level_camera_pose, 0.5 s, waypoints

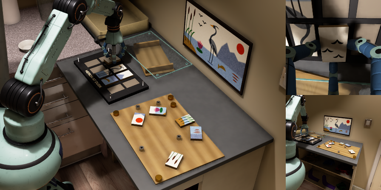R -139 1122 1624, -1 100 -10, -4 10 99, 47, tips 0 -32 146, 29 17 146, -25 14 146. Base. Camera 1171, 0 64 77, 100 0 0
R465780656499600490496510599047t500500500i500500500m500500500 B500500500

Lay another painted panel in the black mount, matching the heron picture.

R465784656498600491498509600032t500507498i492492497m501499500
